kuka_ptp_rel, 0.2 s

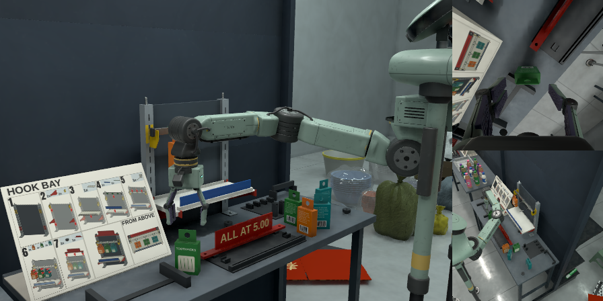R joints -24 102 -95 63 -77 91 -37, 582 534 154, -1 0 -100, -83 -56 1, 78. Torso joints 617. Base. Camera -335 1268 575, 71 -68 -19, -69 -72 0

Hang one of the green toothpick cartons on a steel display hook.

PTP_REL {A1 -0.52, A2 -0.35, A3 -0.30, A4 -0.15, A5 -0.34, A6 -0.34, A7 0.53}
